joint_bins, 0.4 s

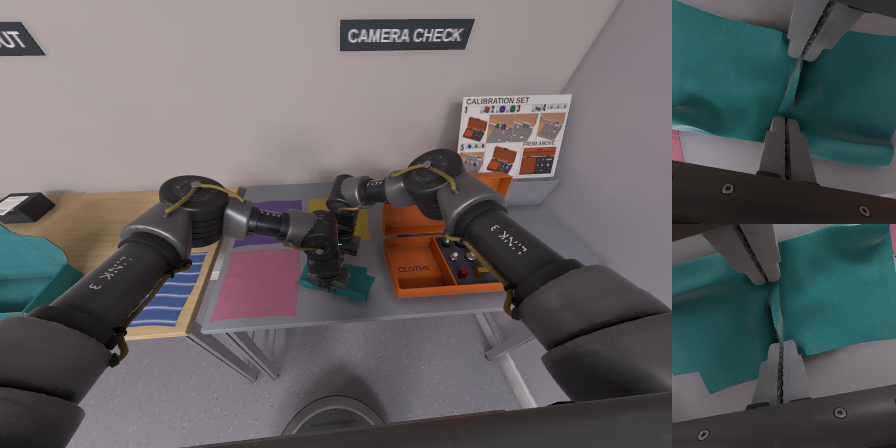R joints 88 -2 -127 60 -56 28 1, 554 -54 22, -21 9 -97, 39 92 0, 2. L joints 83 -2 -112 91 -64 -20 160, 481 -23 22, 21 -8 -97, -39 -92 -1, 2. Torso joints 815. Base. Head -5 46. Camera 130 -7 662, 69 -6 -72, -9 -100 0

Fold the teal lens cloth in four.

127 127 127 126 128 129 127 4 127 128 128 127 129 127 127 0 128 128 128 128 128 128
